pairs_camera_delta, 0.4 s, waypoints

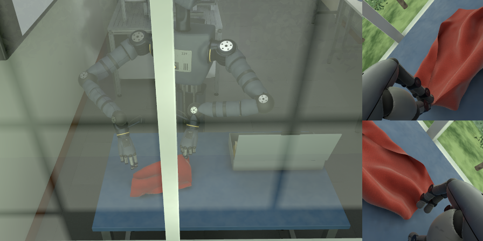R -233 200 1732, 0 78 62, 35 58 -73, 40, tips 15 19 124, 24 74 125, 6 75 125, -10 40 67, -21 39 59. L 22 165 1736, 2 80 61, 32 -58 75, 0, tips 12 -40 124, 23 -45 124, 7 -50 126, -10 -43 56, -22 -42 51. Base. Camera 1272, -2 -80 -60

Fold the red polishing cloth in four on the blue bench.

R: position x=+25 y=+36 z=+11 rotation rx=+0.1 ry=-0.2 rz=-0.3 grip=-1 thumb thumb_x=+0 thumb_y=+0 thumb_z=+0 index index_x=+0 index_y=+0 index_z=+0 middle middle_x=+0 middle_y=-1 middle_z=+0 ring ring_x=+0 ring_y=+0 ring_z=+0 little little_x=+0 little_y=+0 little_z=-1 | L: rotation rx=+0.0 ry=+0.0 rz=+0.0 thumb thumb_x=+6 thumb_y=-30 thumb_z=-14 index index_x=-4 index_y=+12 index_z=-6 middle middle_x=-3 middle_y=+15 middle_z=-9 ring ring_x=+0 ring_y=+0 ring_z=+0 little little_x=+0 little_y=+0 little_z=+0
